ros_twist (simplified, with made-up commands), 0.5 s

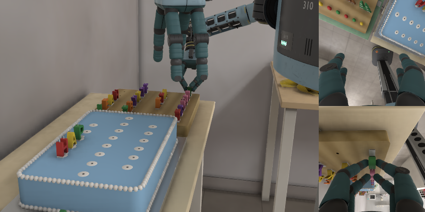R 216 -527 932, 24 54 -81, -92 40 0, 11, tips 18 -13 131, 19 14 131, -19 11 131, -19 -11 131. L 451 224 1185, 0 0 -100, 0 -100 0, 112, tips 19 66 131, 19 -66 131, -19 -66 131, -19 66 131. Base. Camera 603 815 1314, -19 -93 -31, -98 20 1

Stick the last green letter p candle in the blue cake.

right_twist: {linear: {x: 0.004, y: 0.004, z: 0.134}, angular: {x: 0.00, y: 0.00, z: 0.00}}
right_gripper: {position: 0.000}
right_thumb: {thumb_x: 0.000, thumb_y: 0.034, thumb_z: -0.019}
right_index: {index_x: 0.000, index_y: -0.054, index_z: -0.035}
right_middle: {middle_x: 0.000, middle_y: -0.050, middle_z: -0.033}
right_ring: {ring_x: 0.000, ring_y: 0.050, ring_z: -0.033}
left_twist: {linear: {x: 0.000, y: 0.000, z: 0.000}, angular: {x: 0.00, y: 0.00, z: 0.00}}
left_gripper: {position: 0.112}
left_thumb: {thumb_x: 0.000, thumb_y: 0.000, thumb_z: 0.000}
left_index: {index_x: 0.000, index_y: 0.000, index_z: 0.000}
left_middle: {middle_x: 0.000, middle_y: 0.000, middle_z: 0.000}
left_ring: {ring_x: 0.000, ring_y: 0.000, ring_z: 0.000}
cmd_vel: {linear: {x: 0.000, y: 0.000}, angular: {z: 0.000}}
